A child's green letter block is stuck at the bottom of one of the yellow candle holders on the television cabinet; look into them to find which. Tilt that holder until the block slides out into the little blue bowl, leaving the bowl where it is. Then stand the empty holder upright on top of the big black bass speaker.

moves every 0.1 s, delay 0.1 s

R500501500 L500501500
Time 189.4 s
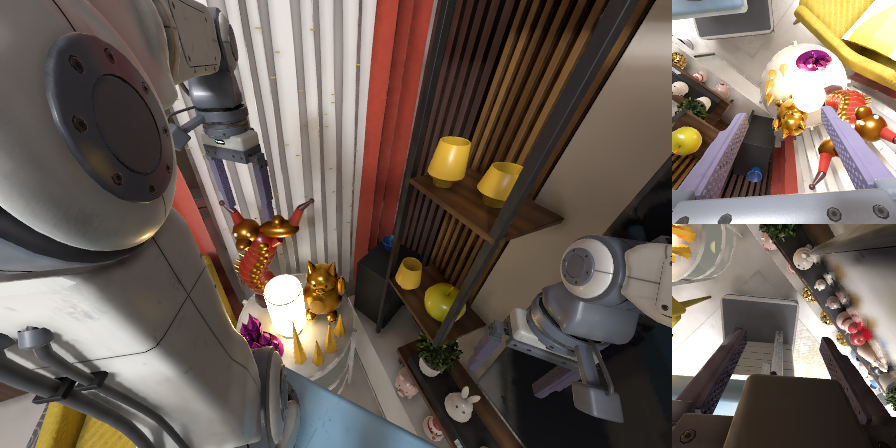C538 R567607288500600500591500459080e550508227 L458564344500600500409500541080e470508271

R500503500 L500502500
R500506500e499505497 L500506500e500505500
R500512500e499511497 L500512500e500511500
R500517500e499518497 L500518500e500517500
R500523500e499522497 L500523500e500522500
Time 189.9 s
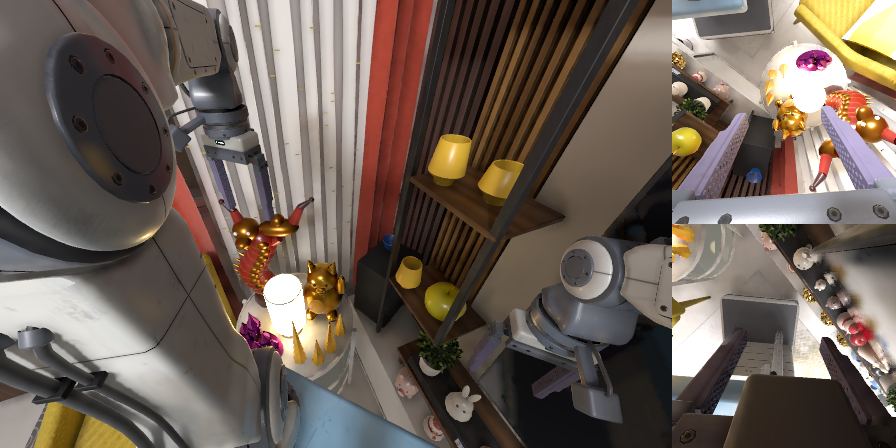C538 R566608288500600500591500460080e550508227 L457565343500600500409500540080e469507271

R500528500e500525499 L500528500e500525500
R500534500e500526501 L500533500e500526500
R500532500e500526500 L500532500e500526500
R500529500e500526499 L500530499e500526500
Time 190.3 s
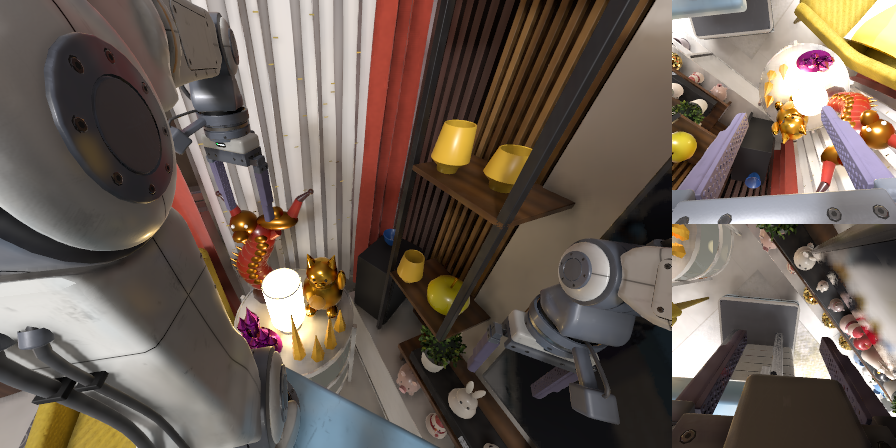C538 R568610288500600500592500460080e552509227 L459567342500600500408500540080e471508270

R500527500e499526497 L500527500e500526500
R500527500e499527497 L500527500e500526500
R500527500e499527496 L500526500e500526500
R500527500e499527497 L500527500e500526500
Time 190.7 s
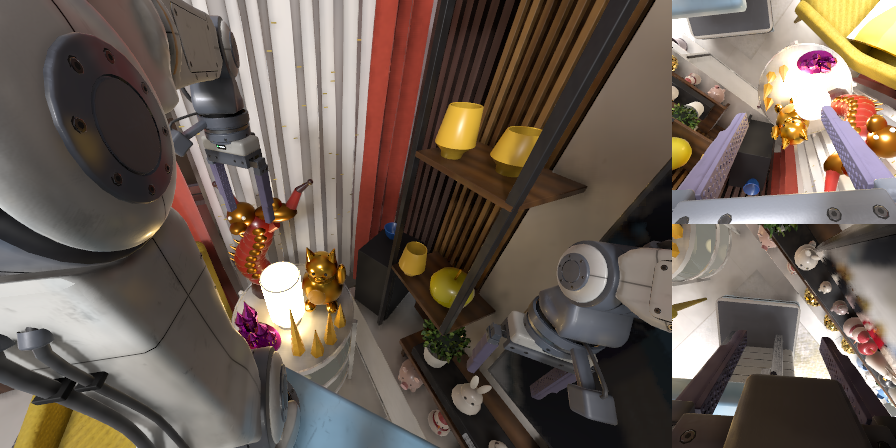C538 R568610288500600500591500460080e552507227 L459567342500600500409500540080e471507270

R500526500e499527496 L500526500e500526500
R500527500e499527497 L500528500e500526500
R500527500e499527497 L500527500e500526500
R500528500e499527497 L500528500e500526500
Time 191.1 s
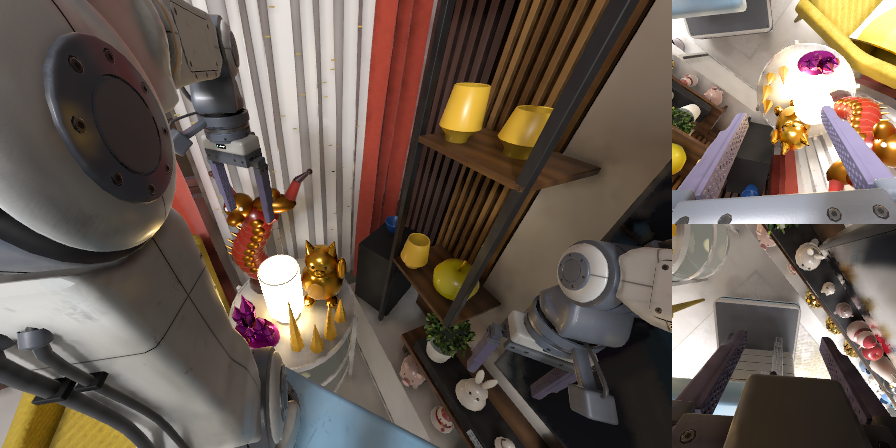C538 R569611288500600500592500460080e553509228 L460568342500600500408500540080e472508270

R500529500e499527498 L500528500e500526500
R500527500e499527497 L500527500e500526500
R500527500e499527497 L500527500e500526500
R500526500e499527496 L500526500e500526500
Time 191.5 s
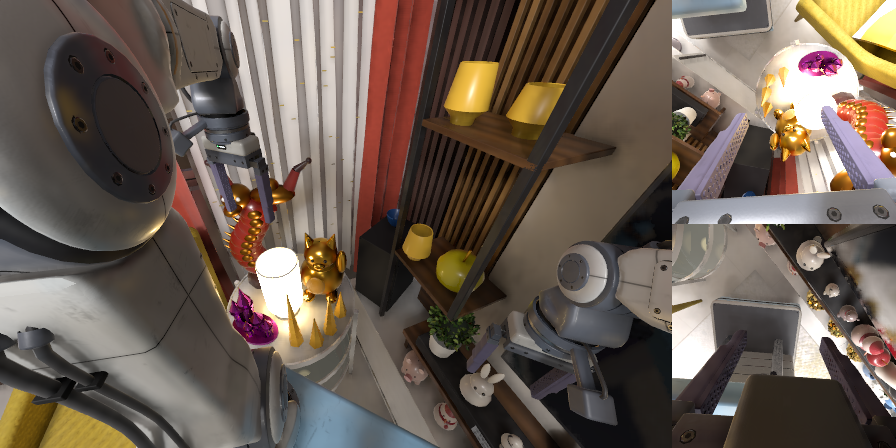C538 R567610286500600500591500458080e551508226 L459567342500600500409500542080e470508270

R500528500e499527497 L500528499e500526500
R500527500e499527497 L500527499e500526500
R500528500e499527497 L500528500e500526500
R500527500e499527497 L500527500e500526500
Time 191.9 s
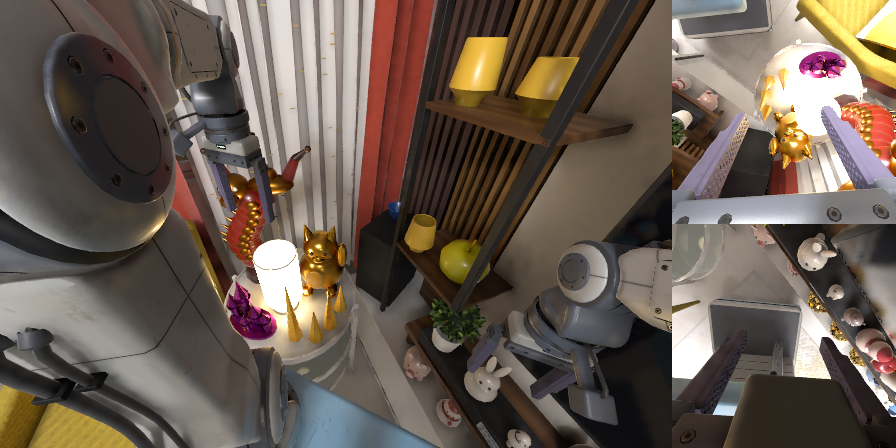C538 R565612289500600500592500460080e549509228 L456569343500600500408500540080e468509271

R500527500e499527497 L500527500e500526500
R500526500e499527496 L500526500e500526500
R500523500e498527494 L500522500e500526501
R500518500e498524493 L500517500e500523501
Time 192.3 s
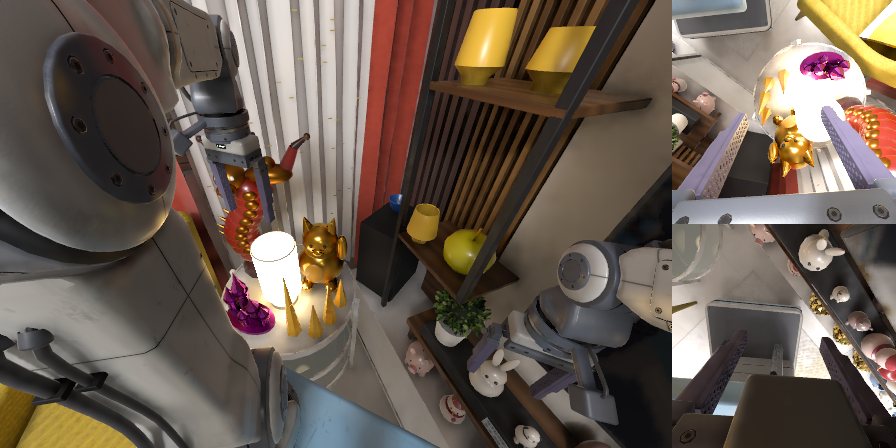C538 R568611287500600500591500459080e552509227 L460568343500600500409500541080e471509270

R500511500e499516494 L500511500e500515501
hold
hold
hold
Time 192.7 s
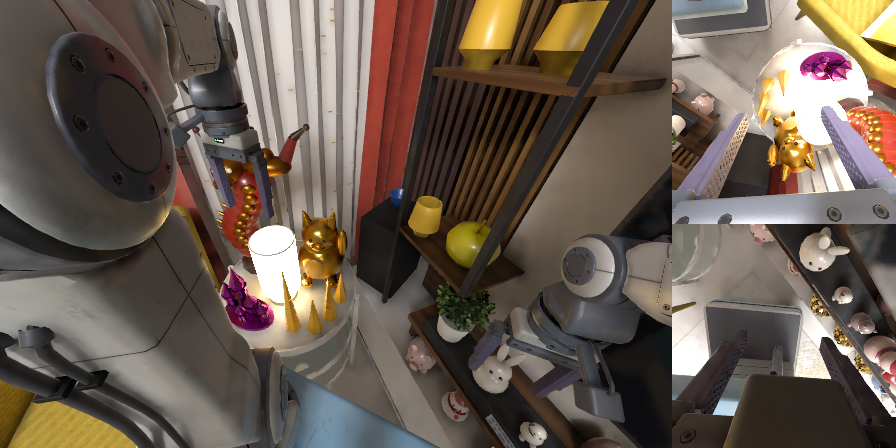C538 R565608281500600500591500459080e549509220 L457565337500600500409500541080e468508264

L512505503499493493496
L525508506497485486500
L542511511495476478500
L553511514493471474500
L562511517491467471500
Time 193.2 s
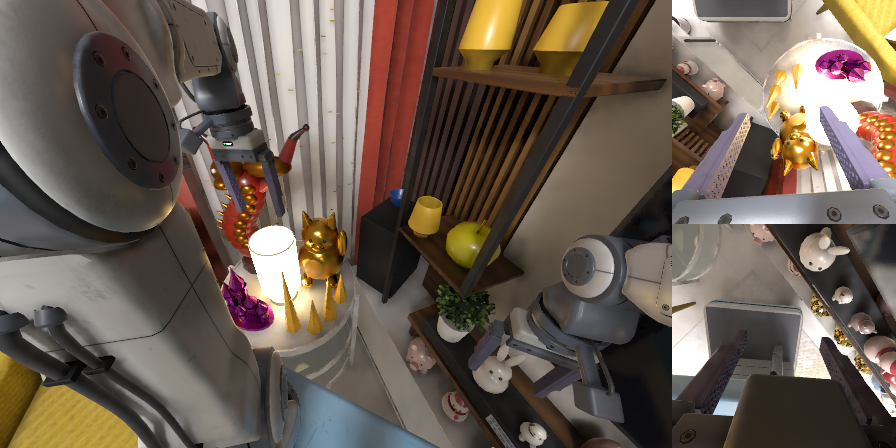C538 R565608281500600500591500459080e549509220 L464567339513599498405513528076e468508267

L567509519489466470500
L570508520488466470500
L571506520487467471500
L571505519486467473500
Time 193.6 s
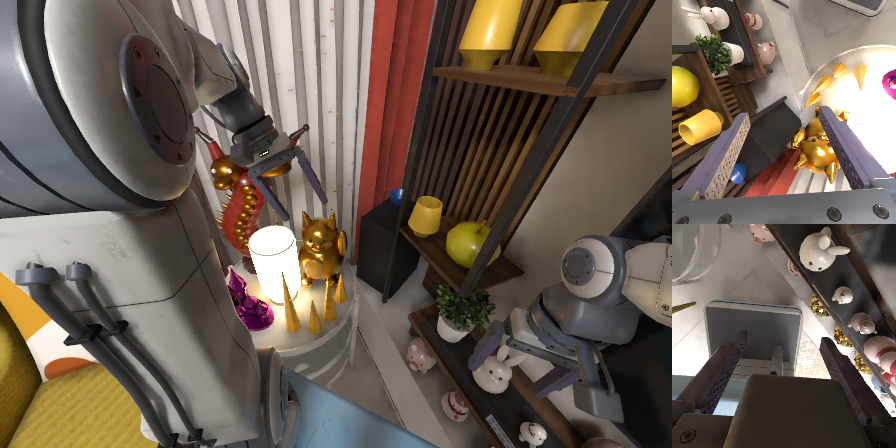C538 R565608281500600500591500459080e549509220 L486570345546589498412545488076e467508273

L571504519484467474500
L570505520482466475500
L569505521480465476500
L566506522479463478500
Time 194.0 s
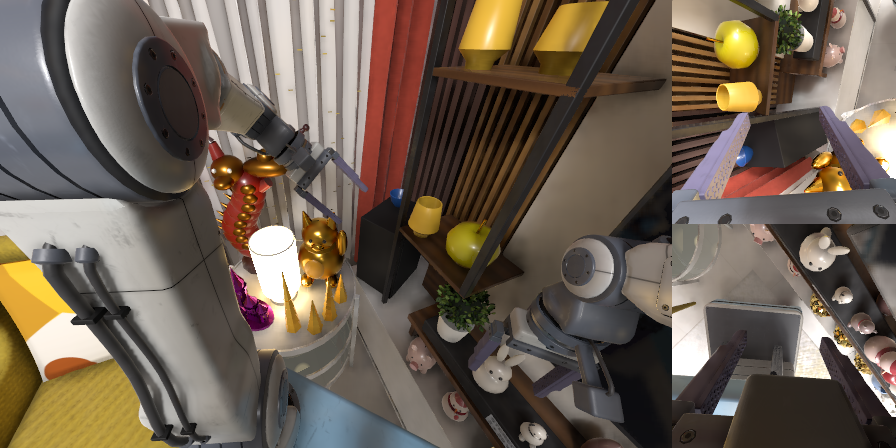C538 R565608281500600500591500459080e549509220 L510571351570571506441562448076e467508276

L564507522477462479500
L560508523476462480500
L557508523475463481500
L554508523474464482500
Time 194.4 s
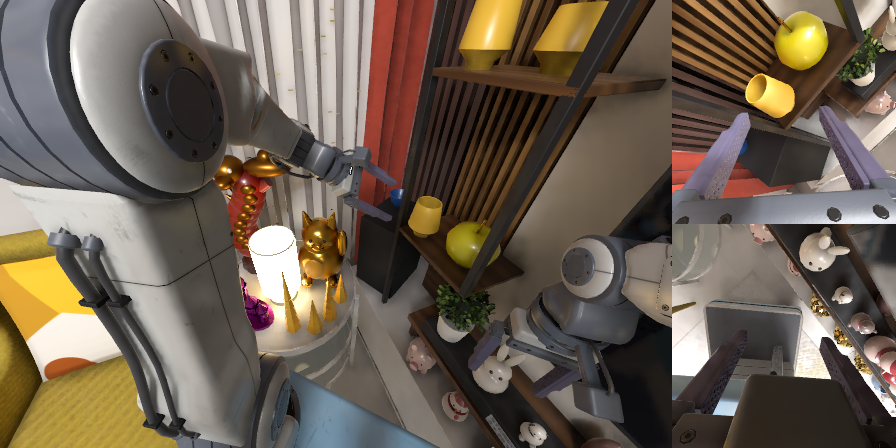C538 R565608281500600500591500459080e549509220 L532573359579557523486553416076e469509278

L551508522474465483500
L546507520476468484500
L541506517478472485500
L535505514482477487500
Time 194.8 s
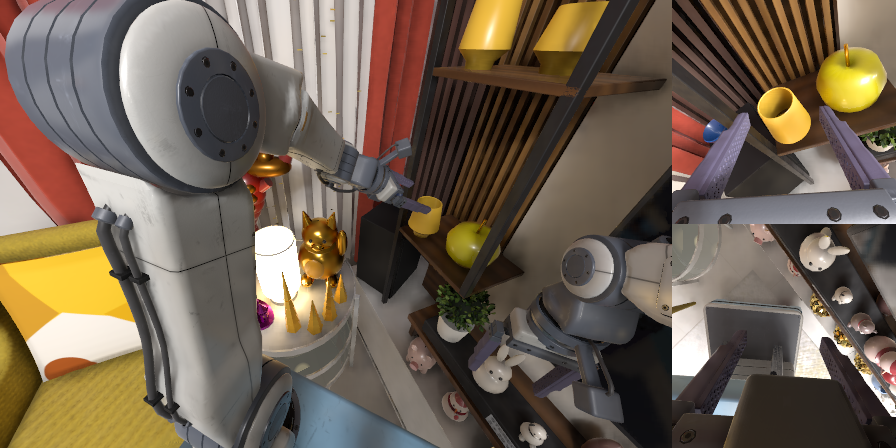C538 R565608281500600500591500459080e549509220 L549575366577550539531524408076e473509283

L528504511486482490500
L518502506491489494500
hold
L503502500499498499500
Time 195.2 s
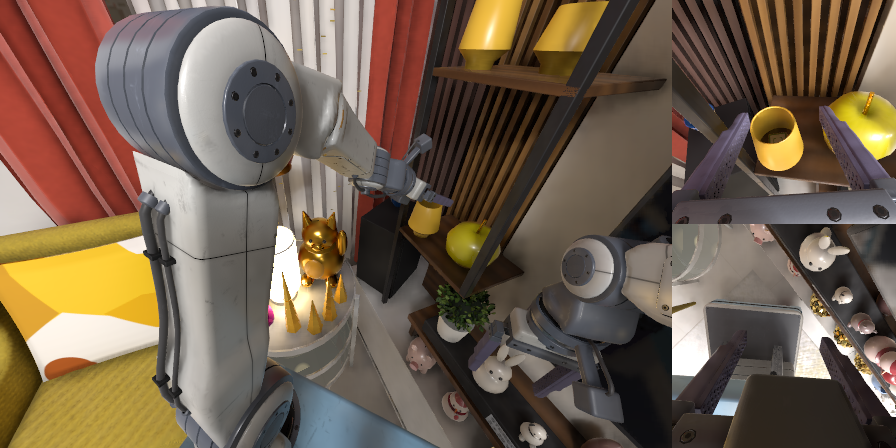C538 R565608281500600500591500459080e549509220 L560576370573549547553502415076e478511286

hold
hold
hold
hold
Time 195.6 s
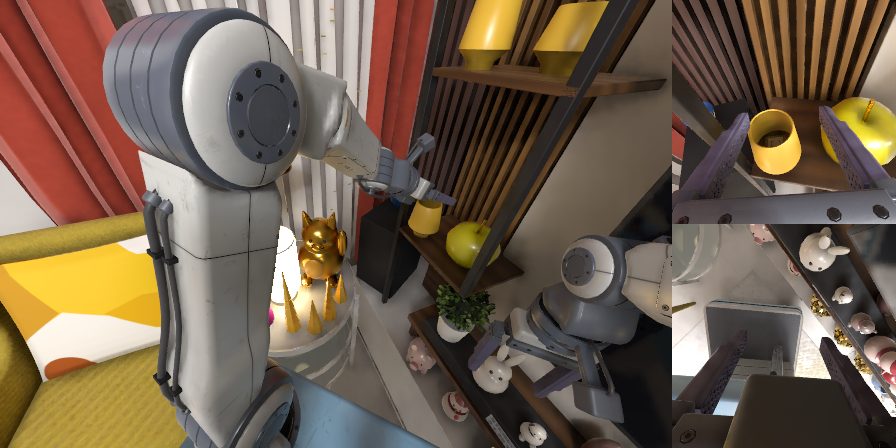C538 R565608281500600500591500459080e549509220 L561576371573549548555500416076e479511286

hold
hold
L499503500
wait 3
L500503501500498499500
L500503503501496498500
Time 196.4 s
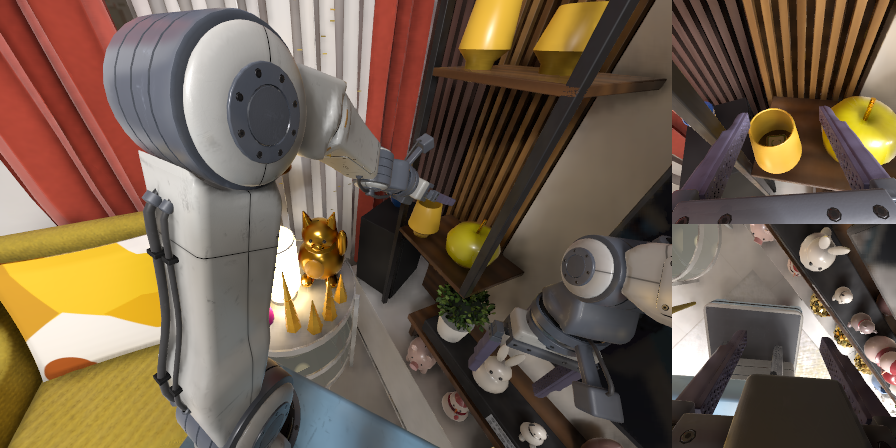C538 R565608281500600500591500459080e549509220 L560576371573549548555500416076e479511286

L500503505502495497500
L499505507502493497500
L500510510502492497500
L502517512502492497500
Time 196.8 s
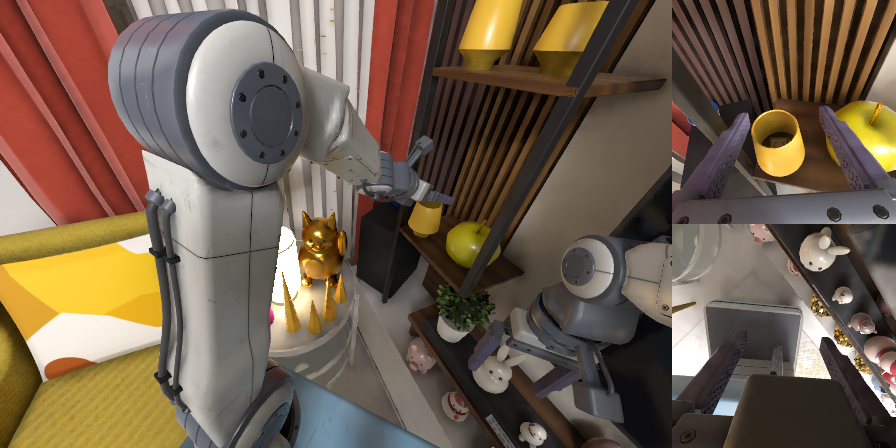C538 R565608281500600500591500459080e549509220 L560576372572546553559500419076e479511287

L504524512502493498500
L505528511
L505527508
L504523505501499500500
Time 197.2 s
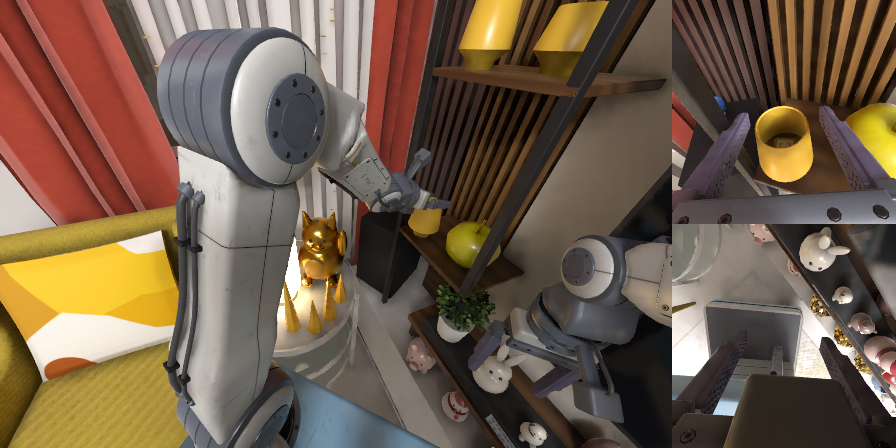C538 R565608281500600500591500459080e549509220 L561583376568543559566500425076e483513291

L504518503
L503515502
L502512502
L502509501
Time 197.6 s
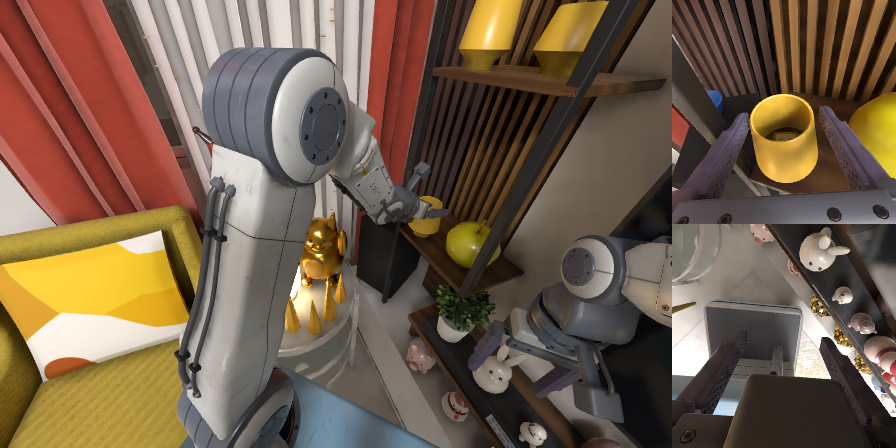C538 R565608281500600500591500459080e549509220 L562589378568543560566500425076e487515296

L501506501
L501504500
hold
hold
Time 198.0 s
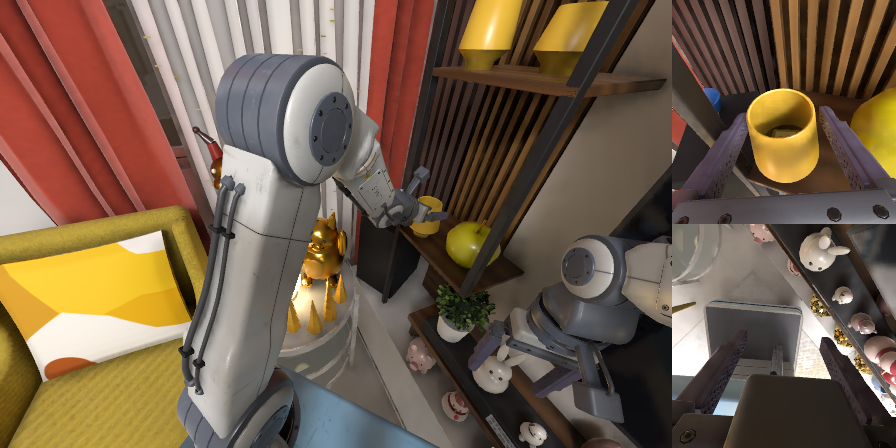C538 R565608281500600500591500459080e549509220 L563592378568543560566500425076e488516297

hold
L500501500500500500460
L500501500500500500460
L500502500500500500460
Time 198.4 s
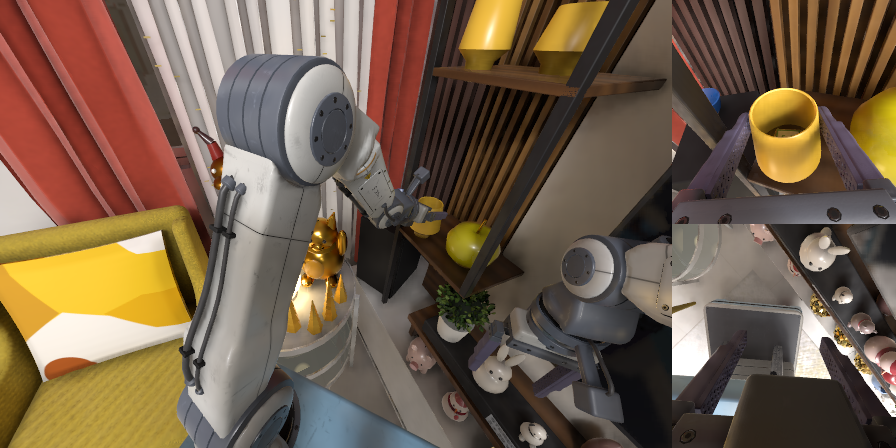C538 R565608281500600500591500459080e549509220 L563592378568542560566500425070e488516297

L500502500500500500490
L500500500500500500490
L500496499500500500490
L500492497
L500487495
L500488495
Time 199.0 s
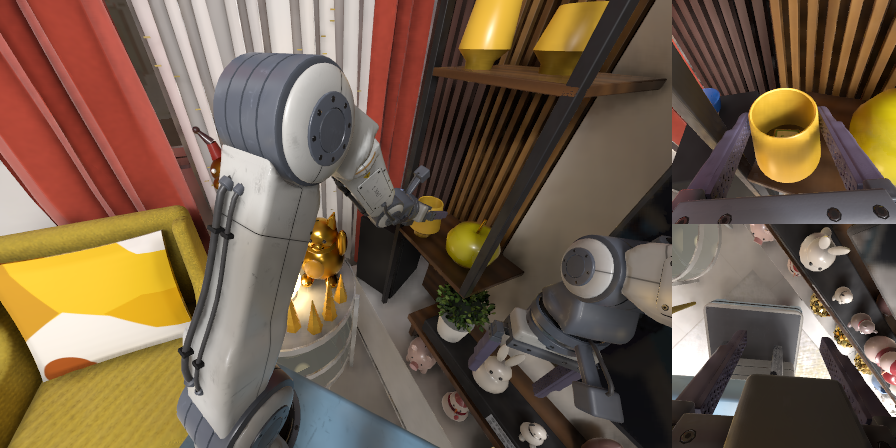C538 R565608281500600500591500459080e549509220 L563591378568543560566500425070e487515296

hold
hold
hold
hold
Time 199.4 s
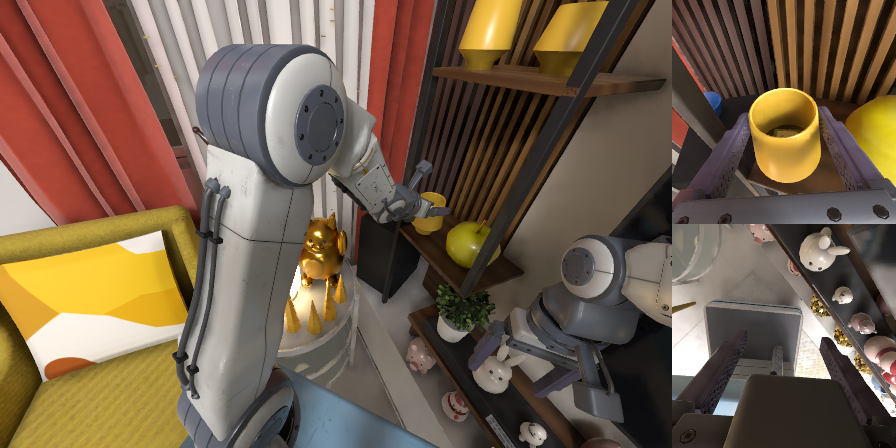C538 R565608281500600500591500459080e549509220 L563588377568543560566500425070e486514294

hold
hold
L500500500
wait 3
L493500491500502500500
L484500482500503500500
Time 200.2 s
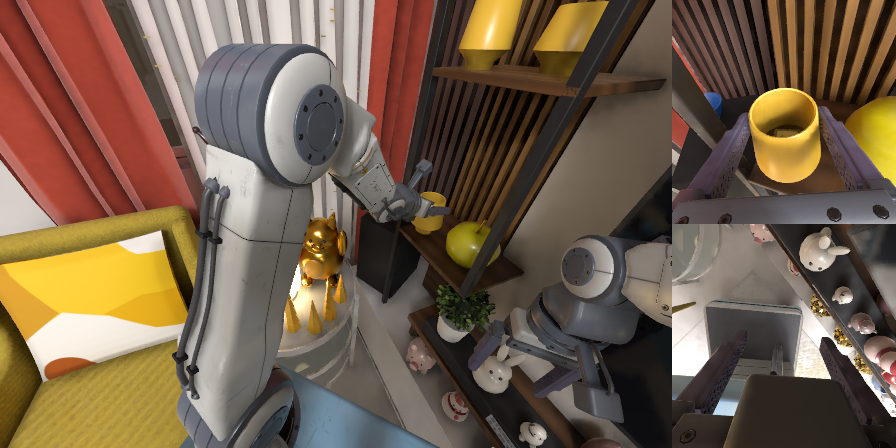C538 R565608281500600500591500459080e549509220 L563587377568543560566500425070e486514294

L469500478501504501500
L457501480503503503500
L446503492506503508500
L442505506510503513500
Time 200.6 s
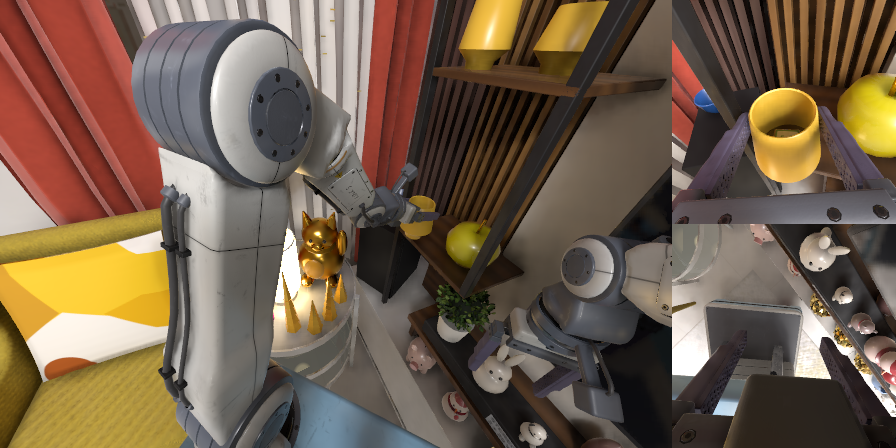C538 R565608281500600500591500459080e549509220 L552587370569543558563503423070e480511289

L446507526515505518500
L455509542519508521500
L472510554522512521500
L486511561523516518500
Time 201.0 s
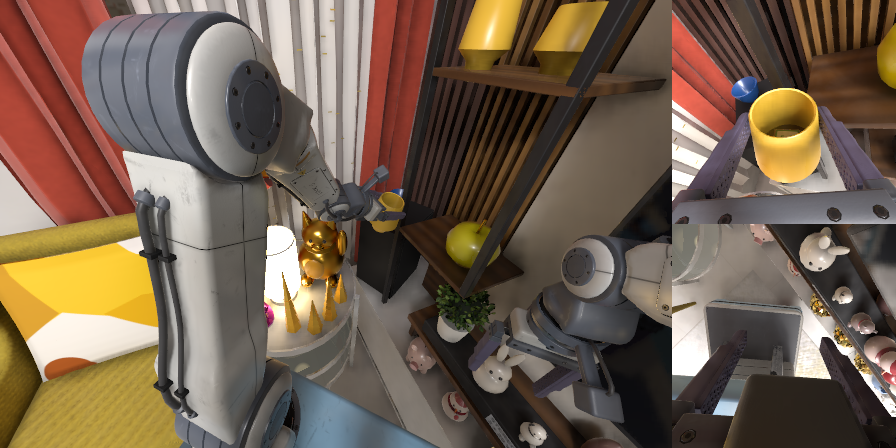C538 R565608281500600500591500459080e549509220 L534589379565546561554529421070e475511288

L500511563523518515500
L509511564523518513500
L517510563523517511500
L522510562523515511500
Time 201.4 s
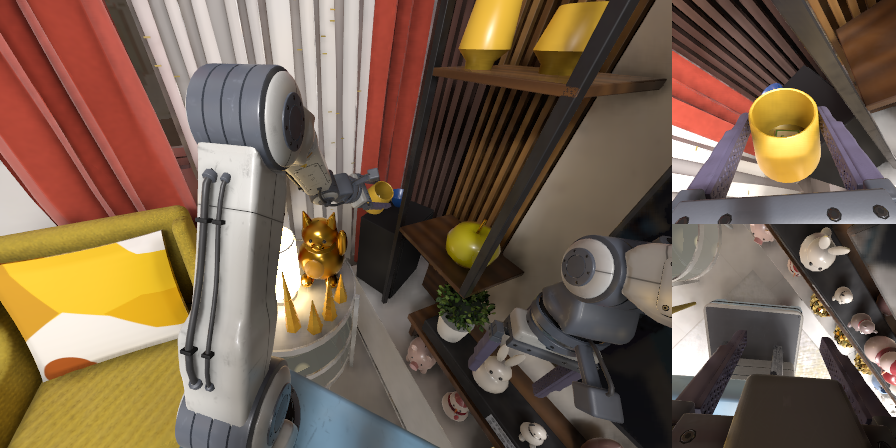C538 R565608281500600500591500459080e549509220 L534592401569542559530558424070e477518307

L525511561524513511500
L528511560525511512500
L530511559526510513500
L531510558528509514500
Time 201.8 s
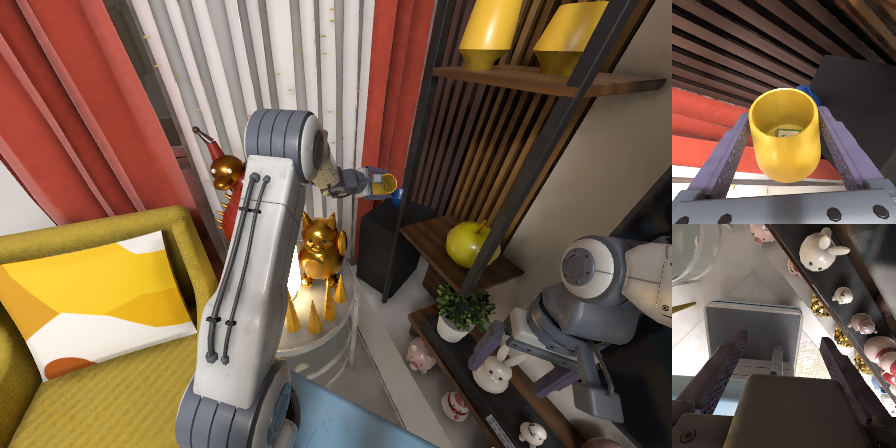C538 R565608281500600500591500459080e549509220 L543596422574535558509580441070e481531325

L532510557529509515500
L531509554530509515500
L528508547528509514500
L524506540525508511500
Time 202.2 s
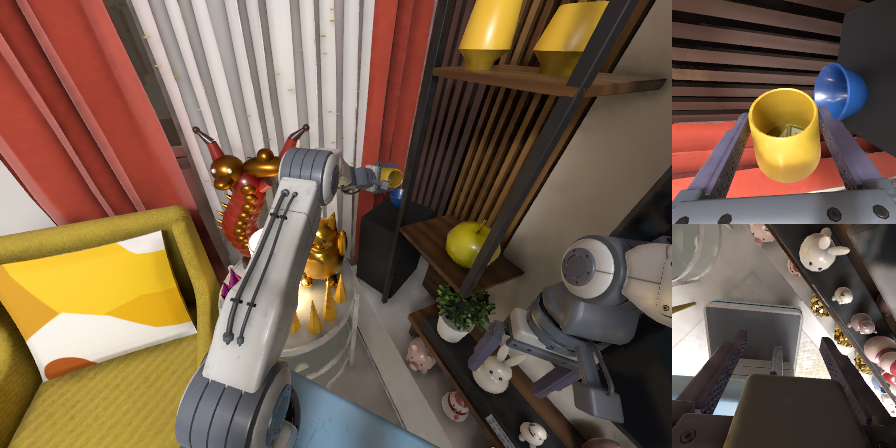C538 R565608281500600500591500459080e549509220 L553600441575528560488595471070e487549338

L520505531521507509500
L516504524517506507500
L510502514511504504500
hold
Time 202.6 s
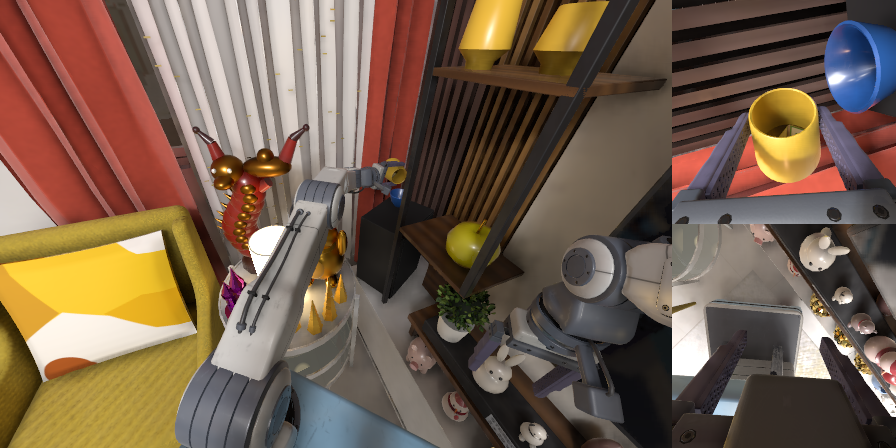C538 R565608281500600500591500459080e549509220 L559601452577522560476597495070e490568345

hold
L501500500501500500500
hold
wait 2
L501501499504501503500
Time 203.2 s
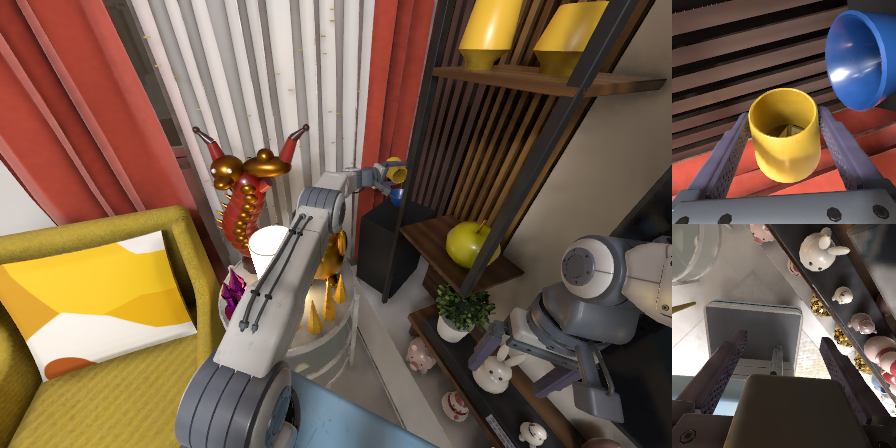C538 R565608281500600500591500459080e549509220 L560601453578521559475597499070e490572346

L502502498508502506500
L504503496513504510500
L505504495516504512500
L505504494518505514500
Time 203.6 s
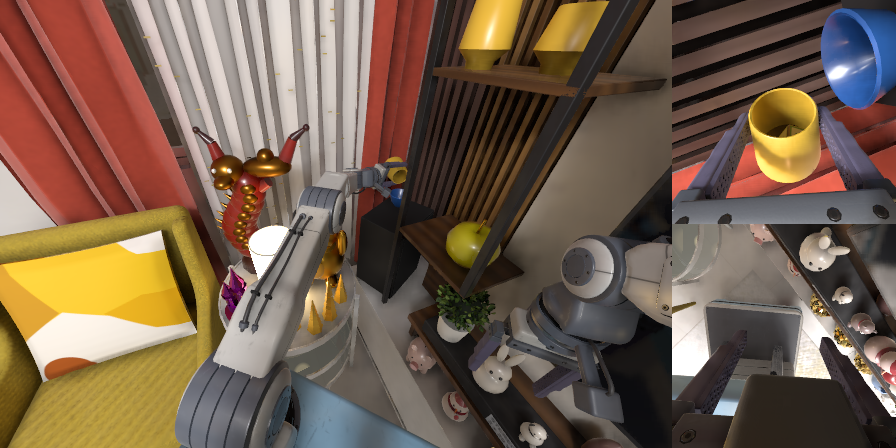C538 R565608281500600500591500459080e549509220 L561602452578521559469595506070e491572346

L505504494519505514500
L504505494519505515500
L504506494520505515500
L503506494519505514500
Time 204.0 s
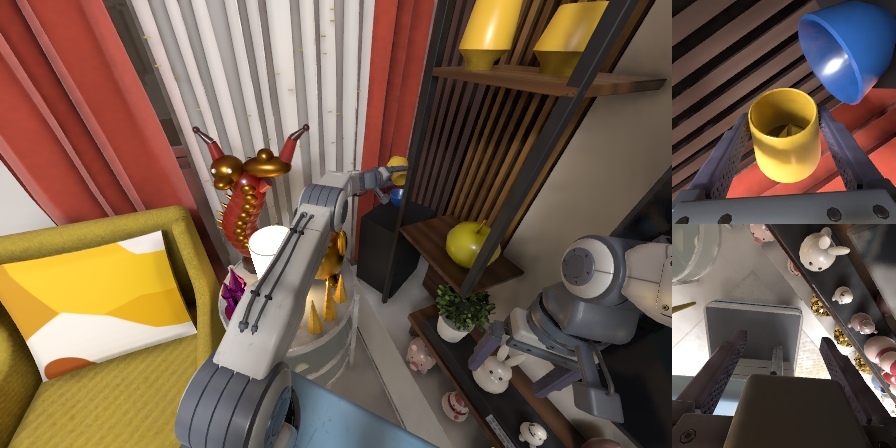C538 R565608281500600500591500459080e549509220 L562603450578521559456585528070e492570345

L503505495517505513500
L502504495515504512500
L502503496514503510500
L502503496513503510500
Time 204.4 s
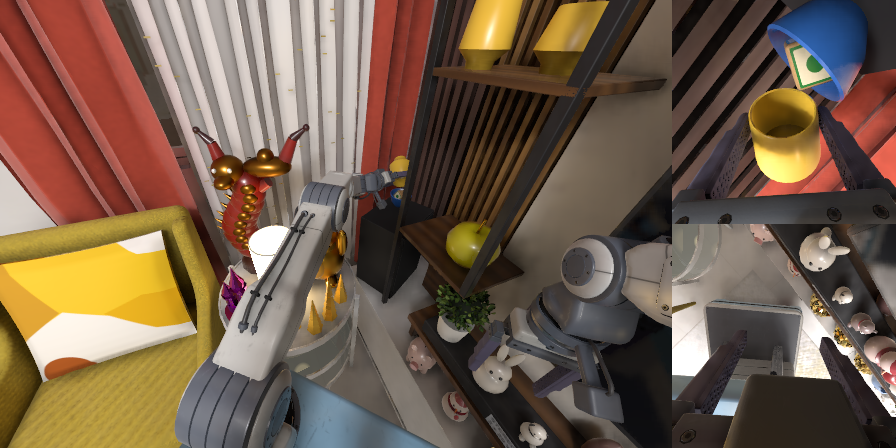C538 R565608281500600500591500459080e549509220 L563605449578521559445569547070e492569345

L502502496512503509500
L502502495513504510500
L502502496512504510500
L502502497509503507500
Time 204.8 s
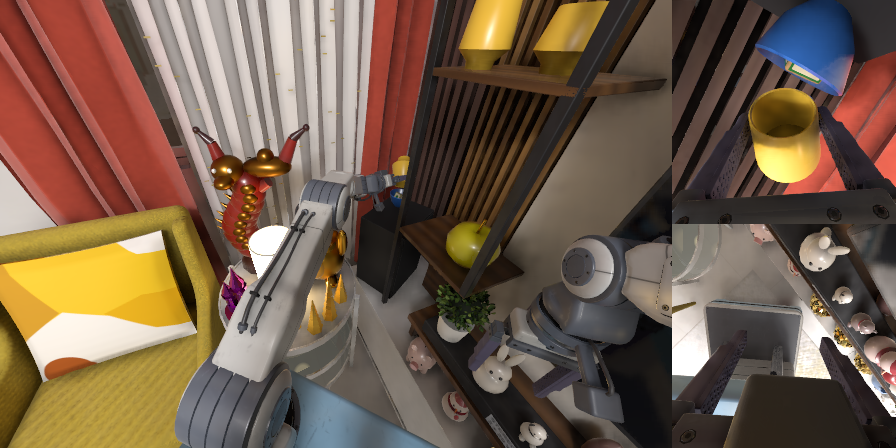C538 R565608281500600500591500459080e549509220 L564605447578521559440555559070e493567344

hold
hold
hold
hold
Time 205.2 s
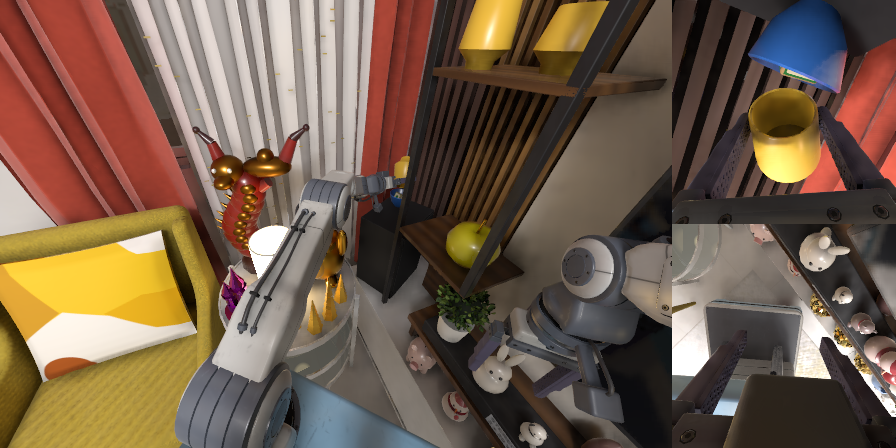C538 R565608281500600500591500459080e549509220 L564605446578521559439546564070e493567344

L499495498494498495500
L498489496487497490500
L496482489478495486500
L493480483472495484500
L491480476467496484500
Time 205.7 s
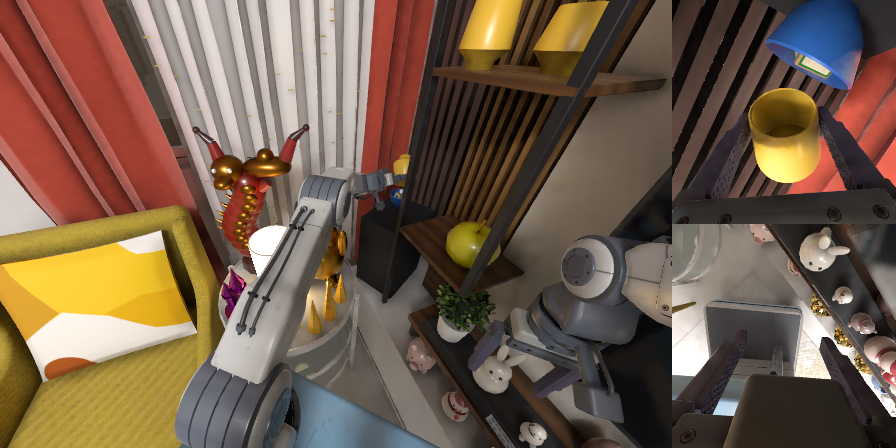C538 R565608281500600500591500459080e549509220 L564602445578521559442559556070e492563343

L489482471465497484500
L489487468464497484500
L489491468464496484500
L491495470463495484500
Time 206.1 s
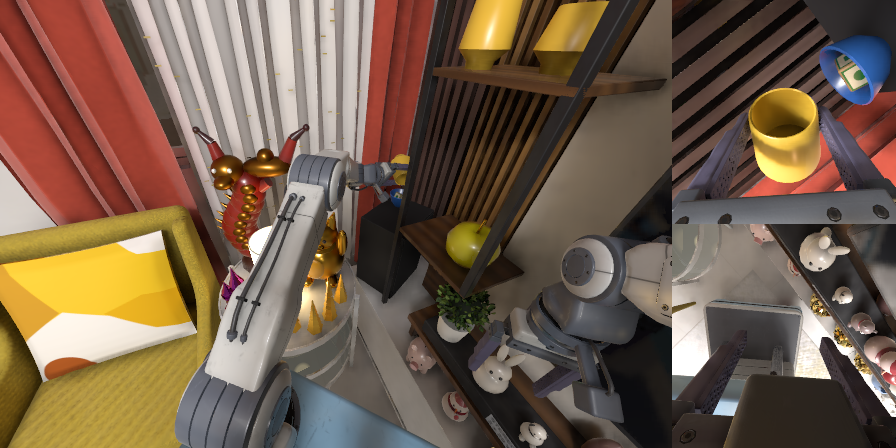C538 R565608281500600500591500459080e549509220 L561596436580529553453585524070e489551338

L492498472463494485500
L494501474463493485500
L496503476464493486500
L497505478464492486500
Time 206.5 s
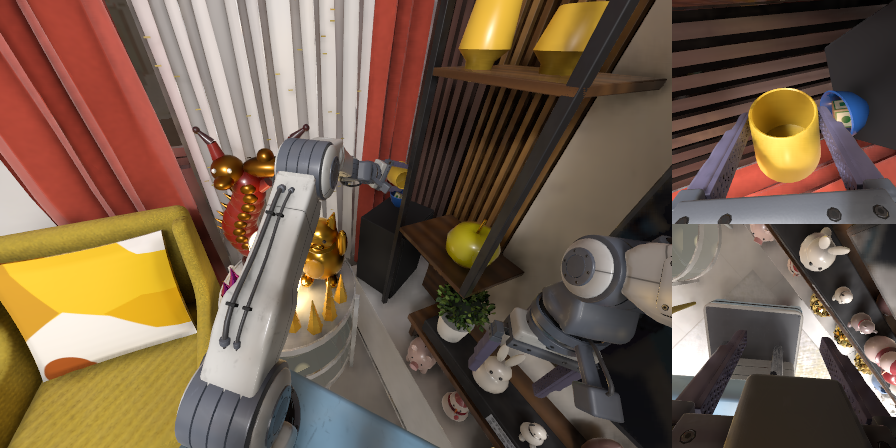C538 R565608281500600500591500459080e549509220 L558594426582535544470593482070e486543334

L497506479463492486500
L497507481463491487500
L498508482463491487500
L499509483463490488500
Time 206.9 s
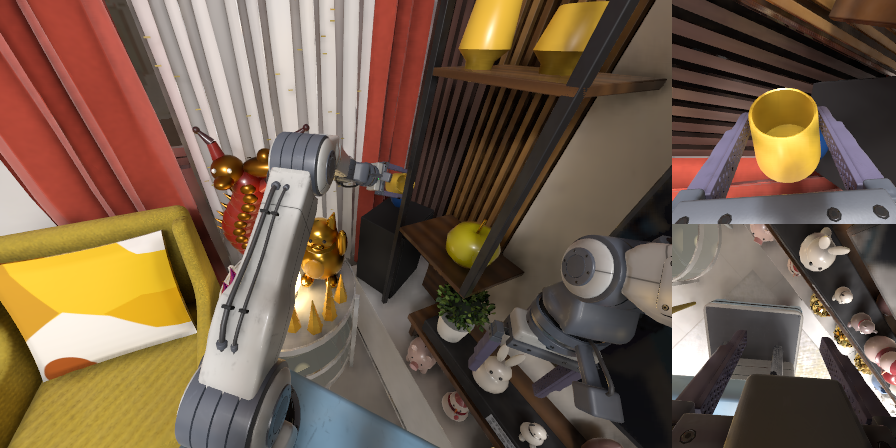C538 R565608281500600500591500459080e549509220 L556596419585539536488580441070e485541333

L500511484463490488500
L501512485464489489500
L501513487464489489500
L502514488466490491500
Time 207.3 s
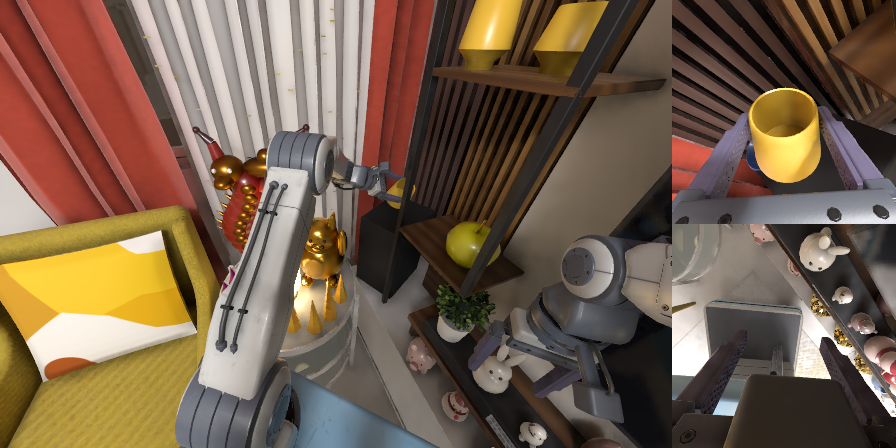C538 R565608281500600500591500459080e549509220 L556599414586542528506548412070e484541333

L502515490469491492500
L501517492476492494500
L501519494482494495500
L501518496488496497500
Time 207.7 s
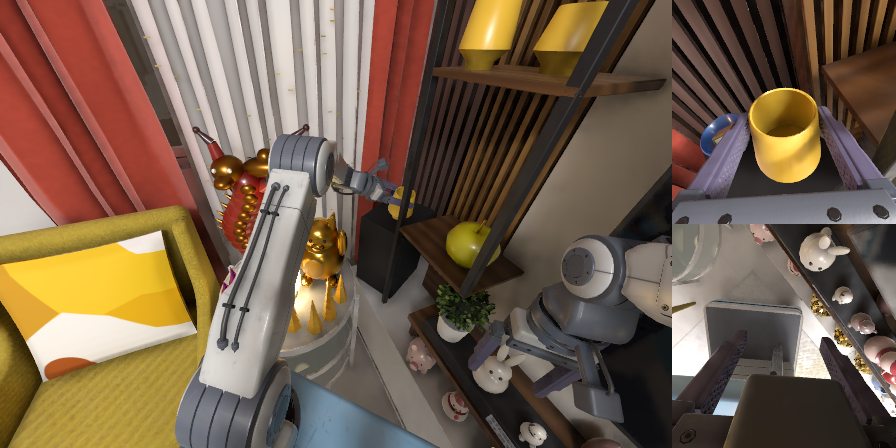C538 R565608281500600500591500459080e549509220 L557604410588543522519512403070e484542334

L501515499493498498500
L500509500
hold
hold
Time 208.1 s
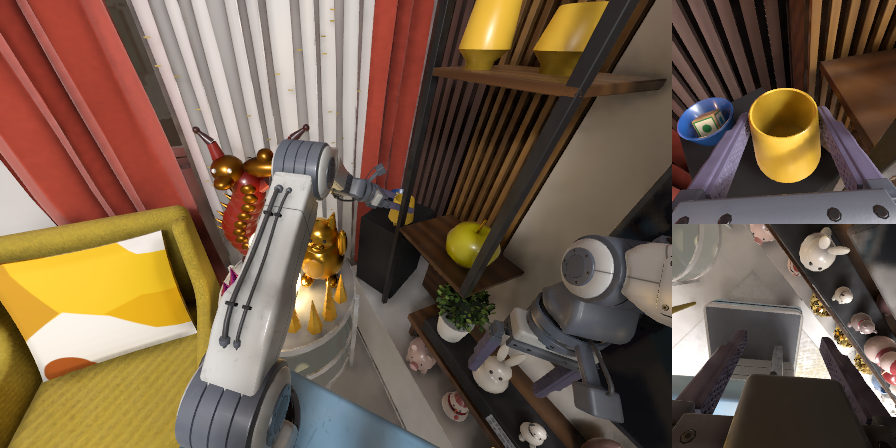C538 R565608281500600500591500459080e549509220 L557609409588542521523500403070e485545336

hold
L500504499500500500510
hold
hold
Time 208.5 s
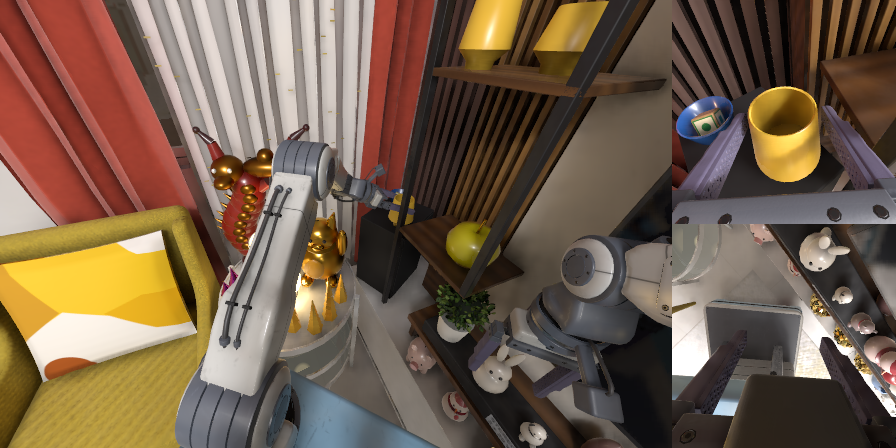C538 R565608281500600500591500459080e549509220 L557609409588542521523500403080e485545336

L500500500
L497496500
L493488499
L485480497
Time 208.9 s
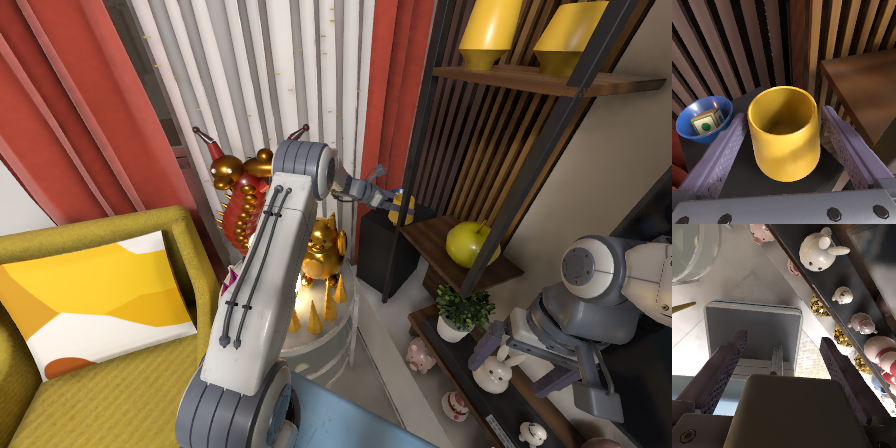C538 R565608281500600500591500459080e549509220 L557609409588542521523500403080e485545336

L478474496
L472470495
L468468495
L469469494
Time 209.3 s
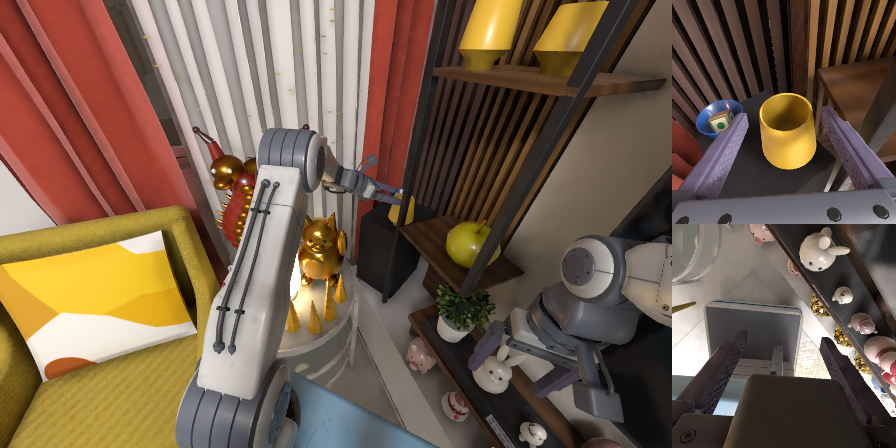C538 R565608281500600500591500459080e549509220 L549599408588542521523500403080e481539332

L471472494
L479479494
L488488497
hold
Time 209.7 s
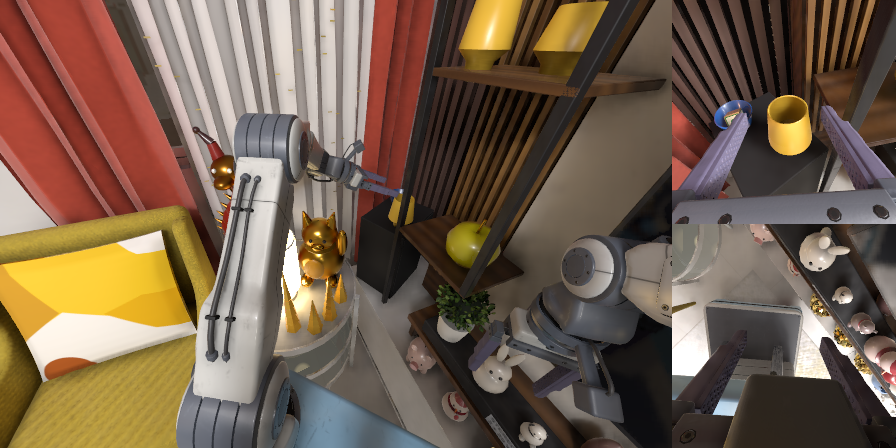C538 R565608281500600500591500459080e549509220 L540590406588542521523500403080e475533328

L499500500
hold
hold
hold
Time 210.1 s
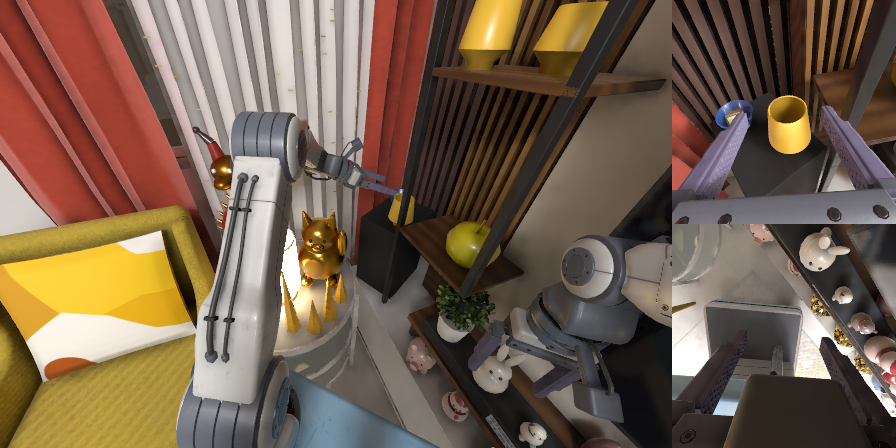C538 R565608281500600500591500459080e549509220 L539589406588542521523500403080e475532327

hold
hold
hold
hold
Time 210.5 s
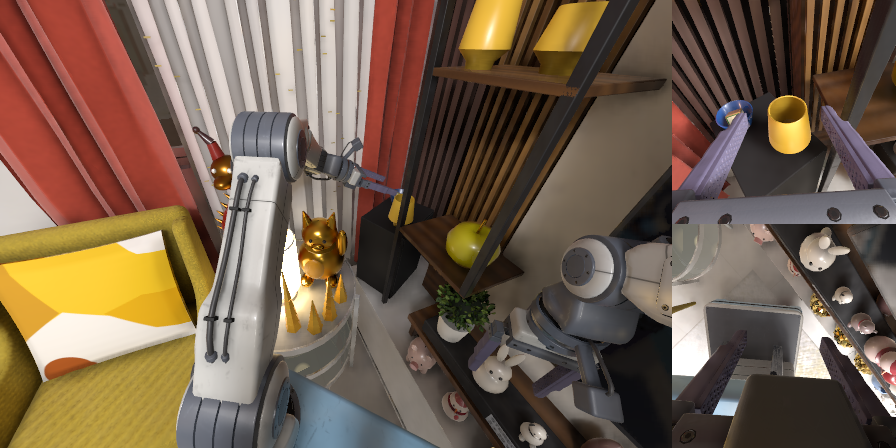C538 R565608281500600500591500459080e549509220 L539589406588542521523500403080e475532327

done
